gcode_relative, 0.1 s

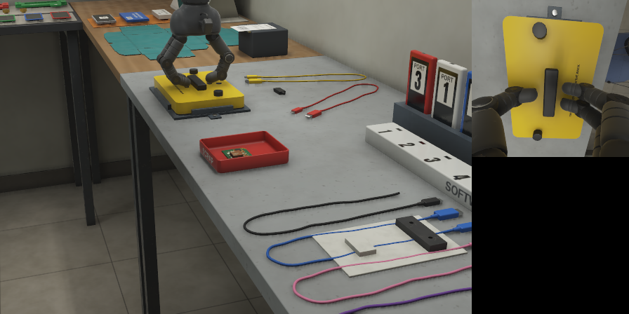R 586 -500 889, -1 1 -100, -71 71 2, 39, tips 0 -33 159, 15 28 160, -15 28 160. Base. Camera -636 -1196 1278, 83 41 -37, 44 -90 -1

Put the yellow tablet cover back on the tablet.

G91 G1 X-0.6 Y0.6 Z3.6 A0.0 B0.0 C0.0 S36.2
